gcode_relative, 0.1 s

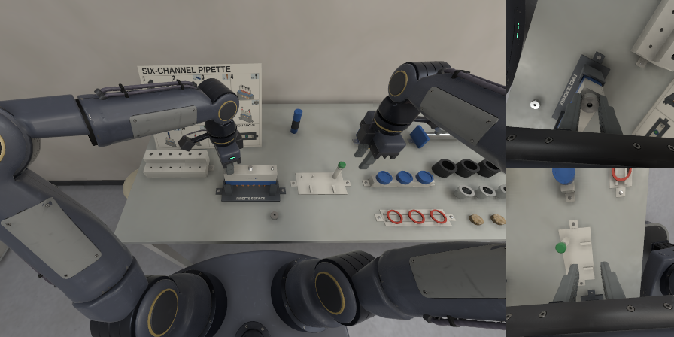R 340 -332 977, 0 0 -100, -100 9 0, 30. L 384 30 932, 0 0 -100, 96 29 0, 23. Base. Head -6 55. Camera 43 -8 1409, 56 -6 -82, -10 -100 0

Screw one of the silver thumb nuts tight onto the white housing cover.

T2 G91 G1 X0.0 Y0.0 Z0.0 A0.0 B0.0 C-12.2 S18.6
